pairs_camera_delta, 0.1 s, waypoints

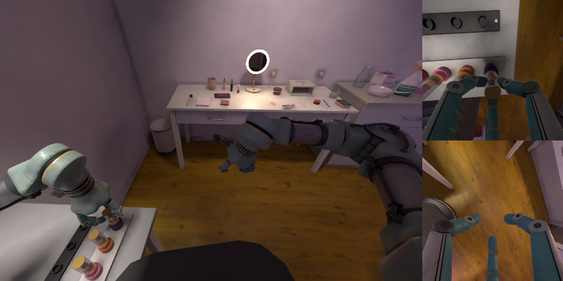R 82 87 582, -12 47 88, 83 -43 35, 49, tips 0 -33 146, 28 16 146, -28 17 146. L -320 228 501, 2 74 67, -42 -61 68, 20, tips 0 18 145, 17 -9 144, -15 -9 144. Base. Camera 587, 0 -77 -63

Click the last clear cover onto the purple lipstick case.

R: position x=-1 y=+0 z=+1 rotation rx=-0.3 ry=+0.1 rz=-0.1 grip=+1 thumb thumb_x=+0 thumb_y=+0 thumb_z=+0 index index_x=+1 index_y=+0 index_z=+0 middle middle_x=-1 middle_y=+0 middle_z=+0 | L: position x=+0 y=+14 z=+11 rotation rx=-1.1 ry=-0.2 rz=+0.4 grip=-15 thumb thumb_x=+0 thumb_y=-28 thumb_z=-18 index index_x=-34 index_y=+19 index_z=-26 middle middle_x=+33 middle_y=+19 middle_z=-26 | base forward=+0 left=+0 turn_left=+0.0
